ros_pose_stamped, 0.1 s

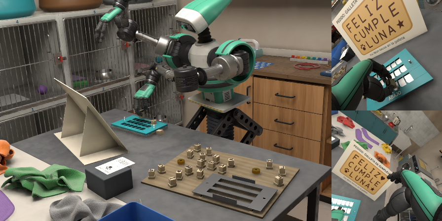R 479 -131 425, 0 0 -100, 100 0 0, 96, tips 15 -12 123, 21 106 124, 4 106 125, -13 107 122, -28 104 102. L 388 -78 67, 2 0 -100, -97 -25 -2, 15, tips 15 -31 124, 24 -61 125, 6 -61 125, -10 -42 56, -22 -41 51. Base. Camera 1272 1498 667, -52 -80 -32, -83 56 -6
right_pose: {position: {x: 0.4792, y: -0.1312, z: 0.4246}, orientation: {x: -0.707, y: -0.707, z: 0.001, w: 0.000}}
right_gripper: {position: 0.0960}
right_thumb: {thumb_x: 0.0149, thumb_y: -0.0120, thumb_z: 0.1231}
right_index: {index_x: 0.0211, index_y: 0.1056, index_z: 0.1242}
right_middle: {middle_x: 0.0039, middle_y: 0.1063, middle_z: 0.1253}
right_ring: {ring_x: -0.0125, ring_y: 0.1067, ring_z: 0.1216}
right_little: {little_x: -0.0282, little_y: 0.1044, little_z: 0.1022}
left_pose: {position: {x: 0.3885, y: -0.0784, z: 0.0674}, orientation: {x: -0.792, y: 0.610, z: -0.006, w: 0.006}}
left_gripper: {position: 0.0148}
left_thumb: {thumb_x: 0.0149, thumb_y: -0.0313, thumb_z: 0.1239}
left_index: {index_x: 0.0238, index_y: -0.0611, index_z: 0.1255}
left_middle: {middle_x: 0.0064, middle_y: -0.0612, middle_z: 0.1253}
left_ring: {ring_x: -0.0104, ring_y: -0.0420, ring_z: 0.0561}
left_little: {little_x: -0.0219, little_y: -0.0415, little_z: 0.0515}
base: {forward: 0.0000, left: 0.0000, turn_left: 0.000}

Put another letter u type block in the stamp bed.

right_pose: {position: {x: 0.4793, y: -0.1312, z: 0.4246}, orientation: {x: -0.707, y: -0.707, z: 0.001, w: 0.000}}
left_pose: {position: {x: 0.3880, y: -0.0773, z: 0.0550}, orientation: {x: -0.797, y: 0.604, z: -0.012, w: 0.009}}
left_gripper: {position: 0.0001}
left_thumb: {thumb_x: 0.0169, thumb_y: -0.0467, thumb_z: 0.1191}
left_index: {index_x: 0.0225, index_y: -0.0534, index_z: 0.1232}
left_middle: {middle_x: 0.0060, middle_y: -0.0531, middle_z: 0.1221}
left_ring: {ring_x: -0.0106, ring_y: -0.0422, ring_z: 0.0557}
left_little: {little_x: -0.0211, little_y: -0.0406, little_z: 0.0523}
